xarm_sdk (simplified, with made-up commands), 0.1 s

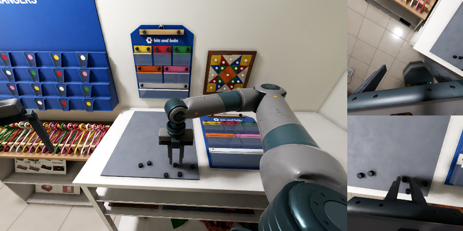R 454 -293 840, 0 0 -100, -60 -80 0, 32. L 608 156 1018, 0 0 -100, 0 -100 0, 128. Base. Head -35 33. Camera 128 -52 1343, 69 -48 -55, -57 -82 0
right.set_servo_cartesian([454.0, -292.9, 839.5, 179.8, 0.0, -37.0])
right.set_gripper_position(212)
left.set_servo_cartesian([607.9, 156.0, 1018.2, -179.9, 0.1, 0.1])
left.set_gripper_position(850)
base.move(0.0, 0.0, 0.0)
head.move(-35.0, 32.9)

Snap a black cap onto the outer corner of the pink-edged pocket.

right.set_servo_cartesian([452.7, -289.6, 824.5, 180.3, 0.1, -37.0])
left.set_servo_cartesian([607.9, 155.8, 1018.1, -179.9, 0.2, 0.1])
base.move(-0.1, 0.0, 0.0)
head.move(-34.9, 33.0)
